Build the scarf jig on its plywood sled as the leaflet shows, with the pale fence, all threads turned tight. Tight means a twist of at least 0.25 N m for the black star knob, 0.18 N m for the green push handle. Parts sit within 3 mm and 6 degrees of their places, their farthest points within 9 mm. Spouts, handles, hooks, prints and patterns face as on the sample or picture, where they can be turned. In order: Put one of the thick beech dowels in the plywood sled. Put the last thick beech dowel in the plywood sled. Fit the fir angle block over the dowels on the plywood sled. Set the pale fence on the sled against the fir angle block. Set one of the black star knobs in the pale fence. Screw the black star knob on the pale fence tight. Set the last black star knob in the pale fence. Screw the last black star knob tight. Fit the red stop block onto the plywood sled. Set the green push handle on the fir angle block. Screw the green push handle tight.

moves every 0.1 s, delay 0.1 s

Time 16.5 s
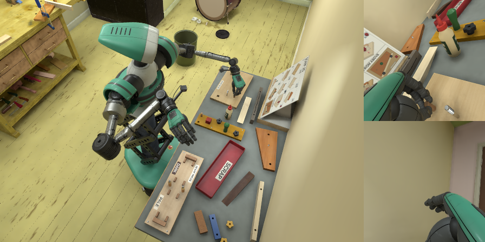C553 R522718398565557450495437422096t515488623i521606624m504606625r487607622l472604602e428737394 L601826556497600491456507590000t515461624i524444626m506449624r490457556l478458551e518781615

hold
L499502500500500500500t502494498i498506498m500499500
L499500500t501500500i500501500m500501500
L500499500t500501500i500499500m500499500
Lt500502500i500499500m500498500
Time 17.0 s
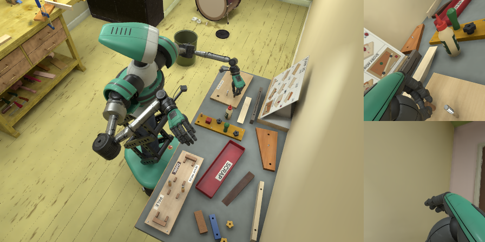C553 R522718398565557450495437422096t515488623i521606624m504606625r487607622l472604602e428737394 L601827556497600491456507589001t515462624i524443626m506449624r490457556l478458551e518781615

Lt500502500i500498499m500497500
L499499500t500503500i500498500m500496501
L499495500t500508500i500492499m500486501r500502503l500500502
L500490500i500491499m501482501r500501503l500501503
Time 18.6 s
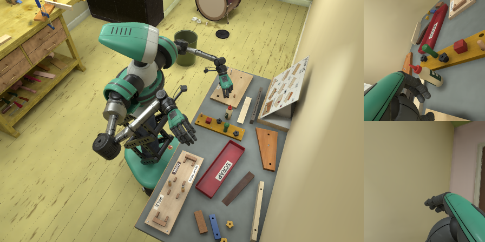C553 R522718398565557450495437422096t515488623i521606624m504606625r487607622l472604602e428737394 L578812539523597491484513598024t515473624i524434626m506433625r490459566l478461559e505779623

L459502469504512503500
L460502469505513508500
L460503469505513511500
L460503469506513511500
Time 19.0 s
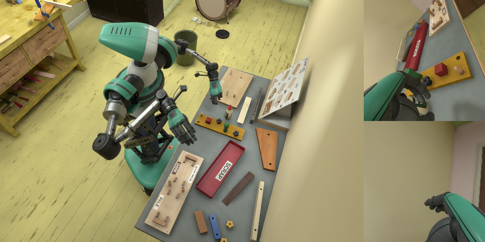C553 R522718398565557450495437422096t515488623i521606624m504606625r487607622l472604602e428737394 L560813526519598492502508600024t515473624i524434626m506433625r490460566l478461559e508778623

L462503471506513511500e522516474
L466504474505512510500
L478511482503509508500
L490516492502505505500
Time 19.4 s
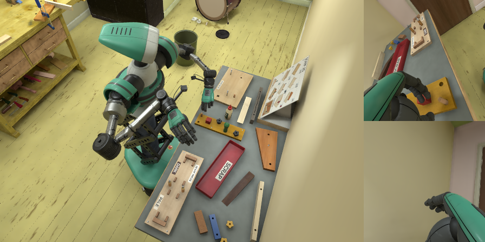C553 R522718398565557450495437422096t515488623i521606624m504606625r487607622l472604602e428737394 L544815514504600498519501598024t515473624i524434626m506433625r490460566l478461559e517783613

L497513498501502503500
hold
hold
hold
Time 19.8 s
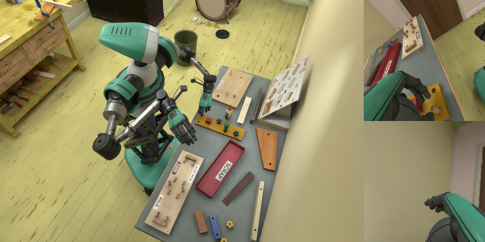C553 R522718398565557450495437422096t515488623i521606624m504606625r487607622l472604602e428737394 L541820512499600500524500597024t515473624i524434626m506433625r490460566l478461559e518786610

L500508500
L500516500
L501519501
L501516500
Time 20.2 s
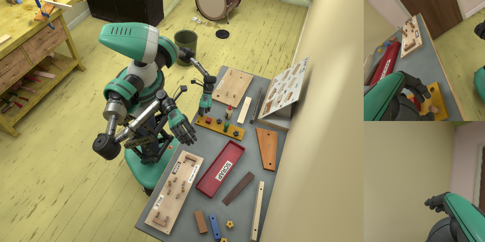C553 R522718398565557450495437422096t515488623i521606624m504606625r487607622l472604602e428737394 L541823512498600500524500597024t515473624i524434626m506433625r490460566l478461559e517787610

L500510500
hold
L500500500
hold
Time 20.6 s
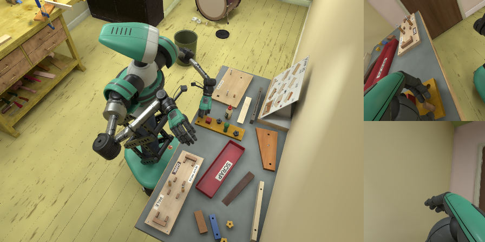C553 R522718398565557450495437422096t515488623i521606624m504606625r487607622l472604602e428737394 L541828512499600500524500597024t515473624i524434626m506433625r490460566l478461559e516788610

Lt500499501i500504500m500503500
Lt500497501i500506500m500505500
Lt500496500i500506500m500505500
Lt500494500i500506500m500506500
Lt500494500i500506500m500505500
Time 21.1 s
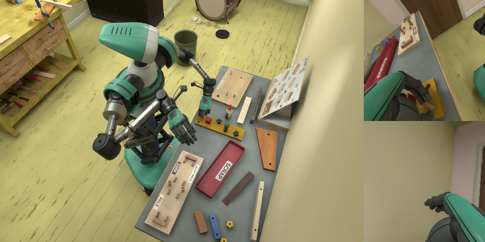C553 R522718398565557450495437422096t515488623i521606624m504606625r487607622l472604602e428737394 L541827512499600500524500597016t515469625i524440626m506438626r490460566l478461559e516788610

Lt500495500i500507500m500506500
Lt500495500i500507500m500506500
Lt500499499i500503499m500506499
Lt500496499i499504499m500501499
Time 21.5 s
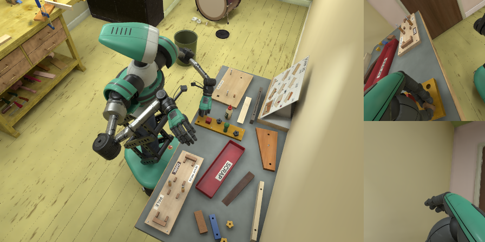C553 R522718398565557450495437422096t515488623i521606624m504606625r487607622l472604602e428737394 L541827512499600500524500597005t515465625i524446627m507445626r490460566l478461559e516788610

Lt501491497i499505498m499502498r500500499l501500499
Lt502485496i499503498m499503498r500500497l501500497
Lt503488497i499501499
Li499501499m500503499r500500497l501500497
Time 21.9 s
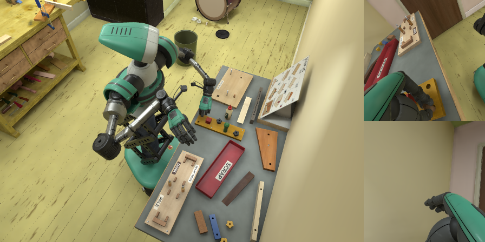C553 R522718398565557450495437422096t515488623i521606624m504606625r487607622l472604602e428737394 L541827512499600500524500597003t514465625i524449626m506445625r490460564l479461557e516788610

Li500502499r500500497l501499498
Lr500500497l500500498
Lr500500497l500500498
hold
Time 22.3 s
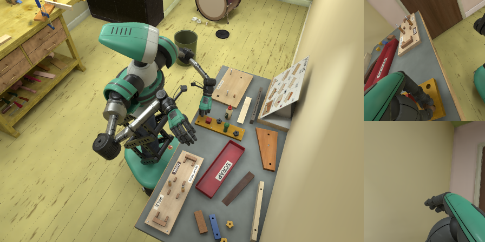C553 R522718398565557450495437422096t515488623i521606624m504606625r487607622l472604602e428737394 L541827512499600500524500597003t514465625i524449626m506445625r491460560l479461554e516788610

Lr500499498l500499498
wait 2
Lt503488496i499502498r499499498l500499499
hold
Li499502498m500504498l500499499
Li499503498r500499499
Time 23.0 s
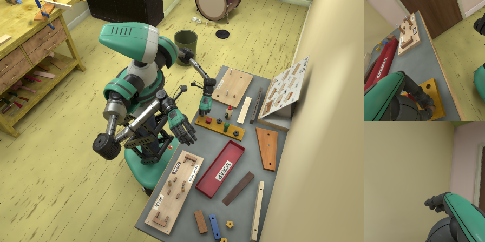C553 R522718398565557450495437422096t515488623i521606624m504606625r487607622l472604602e428737394 L541827512499600500524500597003t514465625i524449626m506445625r490459557l478459552e516788610

Li499503498
L500498500i499503498r500498499
L500490500500499500500t504487496i499503498
L501480502500497500500i499503498
L504475509500492500500i499503498
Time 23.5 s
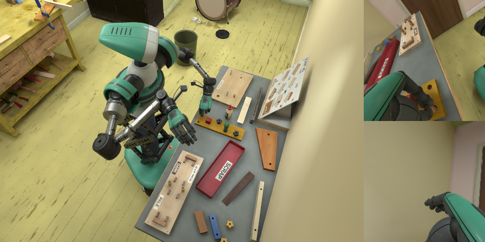C553 R522718398565557450495437422096t515488623i521606624m504606625r487607622l472604602e428737394 L541825512499600500523500597003t514465625i524449626m506446625r490457556l478458551e516787610

L508477519500486500500t503487496i499503498
L514485532500482500500i499503498
L519494542500481500500i498503498e477471534
L521498546500481500500e469479529
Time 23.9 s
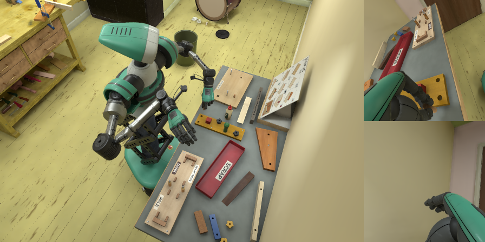C553 R522718398565557450496437422096t515488623i521606624m504606625r487607622l472604602e428737394 L546817522499600500502500600003t514465625i524449626m506446625r490457556l478458551e514779619

L522498546500481500500e464493520
L524498547501481500500
L526499548501480500500
L529500547501480500500
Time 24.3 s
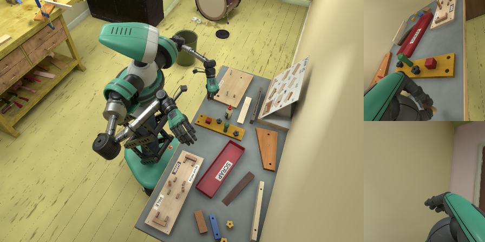C553 R522718398565557450495437422096t515488623i521606624m504606625r487607622l472604602e428737394 L556816542499600499474501597003t514465625i523449626m506446625r490457556l478458551e499775628

L532500546501481500500
L533500543501481501500
L532500538501481500500
L532501535501481500500
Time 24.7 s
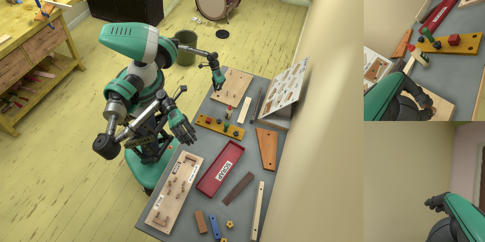C553 R522718398565557450495437422096t515488623i521606624m504606625r487607622l472604602e428737394 L567816558498600499451500587003t514465625i523449626m506446625r490457556l478458551e490779628

L533501533500481500500
L535500532500480500500
L536500532501480500500e512494501
L538501532501481500500
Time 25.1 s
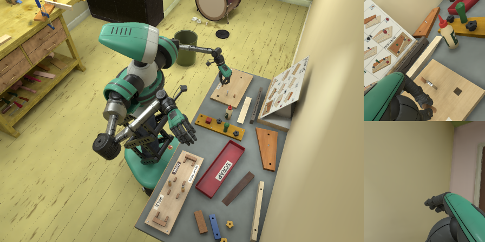C553 R522718398565557450495437422096t515488623i521606624m504606625r487607622l472604602e428737394 L582816574498600499426500568003t514465625i523449626m506446625r490457556l478458551e491780627

L540501532501481499500
L541501531500480499500
L541501531500480499500
L541501531501481500500
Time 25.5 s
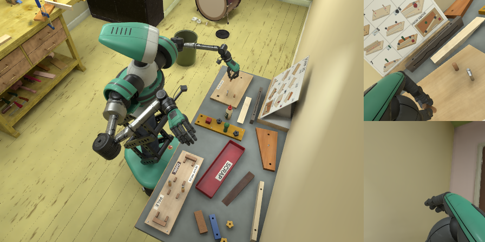C553 R522718398565557450495437422096t515488623i521606624m504606625r487607622l472604602e428737394 L599817588498600499410499545003t514465625i523449626m506446625r490457556l478458551e499777627

L541501531501481500500
L540501530501481499500
L536504527501482499500
L524511518500486499500
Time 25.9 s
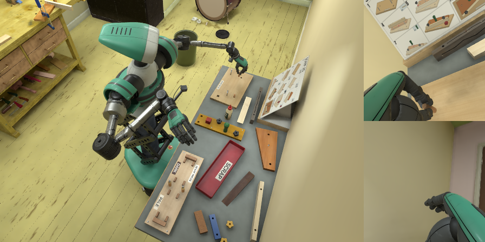C553 R522718398565557450495437422096t515488623i521606624m504606625r487607622l472604602e428737394 L614817599498600499402498522003t514465625i523449626m506446625r490457556l478458551e510772626

L511518508500491499500
L502515501500495500500
Lt503490497i500502499m500502499
hold
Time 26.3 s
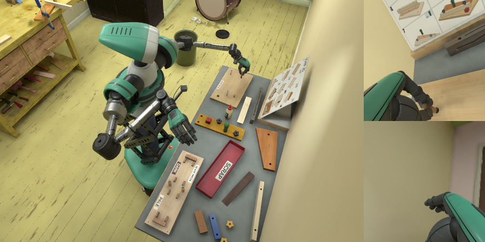C553 R522718398565557450495437422096t515488623i521606624m504606625r487607622l472604602e428737394 L620823604498600499400499507003t514465625i523449626m506446625r490457556l478458551e514771623

Lt503489497
L500501500i500501499
L500502500498500499500
L500503501497500498500
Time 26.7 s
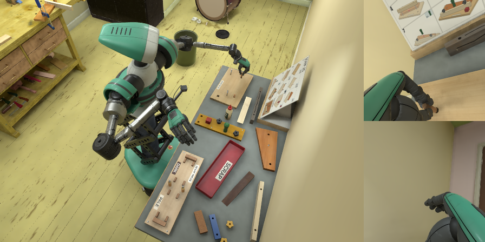C553 R522718398565557450495437422096t515488623i521606624m504606625r487607622l472604602e428737394 L620823604499600499400499507003t514465625i524449626m506445625r490457556l478458551e514772623

L500503501497500499500
L500502501
L500502500
L500504500
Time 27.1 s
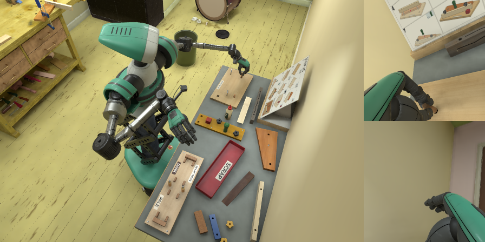C553 R522718398565557450495437422096t515488623i521606624m504606625r487607622l472604602e428737394 L620824604500600495400500507003t515465625i524449626m506445625r490457556l478458551e513773623

L500505500
L500504500
hold
Lt503488496i499503498m500504498
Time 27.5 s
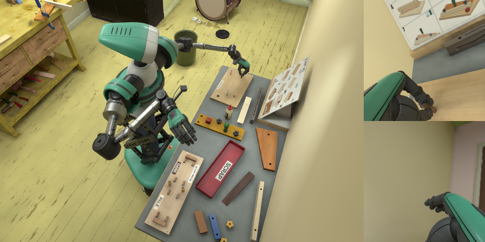C553 R522718398565557450495437422096t515488623i521606624m504606625r487607622l472604602e428737394 L620826604500600495400500507003t515464625i524449626m506445625r490457556l478458551e513773623

L500502500t503487496i499503498
Lt503486495i499503498m499505498
Lt503485495i498504498
L500505500t503484494i498505497m499506497
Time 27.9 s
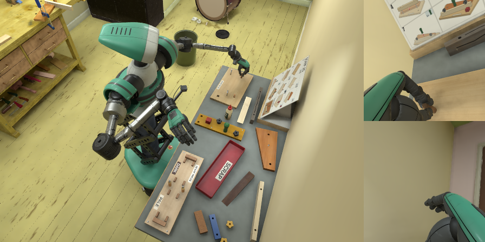C553 R522718398565557450495437422096t515488623i521606624m504606625r487607622l472604602e428737394 L621826604500600495400500507002t515464624i524449626m506445625r490457556l478458551e513774623

L500507500i498505497
L500506500
Li499504498
Li499504498m500505498
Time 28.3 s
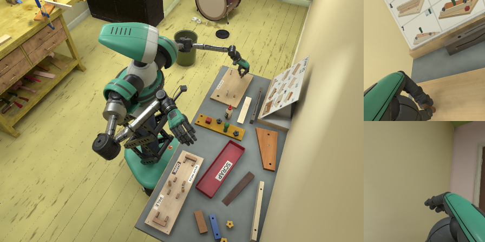C553 R522718398565557450495437422096t515488623i521606624m504606625r487607622l472604602e428737394 L621827604500600495400501507002t514464624i523449626m505446625r490457556l478458551e513774622

hold
L499504500
L499506500
L500508500
